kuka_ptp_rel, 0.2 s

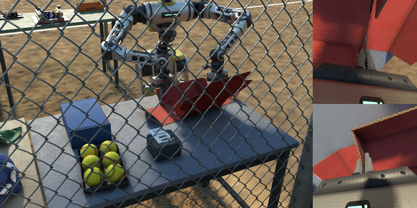R joints 59 41 -81 104 61 -83 54, 410 -153 64, 6 0 -100, -16 99 -1, 4. L joints 91 29 -120 94 78 -60 80, 471 144 76, 15 5 -99, -17 98 2, 4. Torso joints 456. Base. Camera 1980 -743 926, -83 29 -47, 33 94 0

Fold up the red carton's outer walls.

R: PTP_REL {A1 0.69, A2 -1.86, A3 0.43, A4 -4.09, A5 3.55, A6 -1.70, A7 -2.66}
R: GRIP(0.3)
L: PTP_REL {A1 -1.06, A2 -0.35, A3 0.46, A4 -1.35, A5 2.46, A6 -0.42, A7 -2.20}
L: GRIP(0.0)
